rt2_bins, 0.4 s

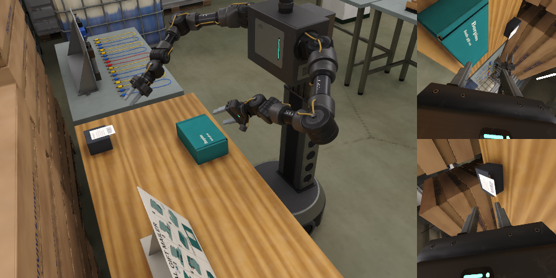R 735 -309 179, 85 23 -48, -50 3 -87, 36. L 438 94 202, 50 -71 -49, 52 -20 83, 63. Base. Camera 1039 1253 1117, -33 -71 -62, -88 47 -7

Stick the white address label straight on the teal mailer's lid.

0 132 128 126 128 129 128 172 132 128 127 128 129 128 108 161 128 128
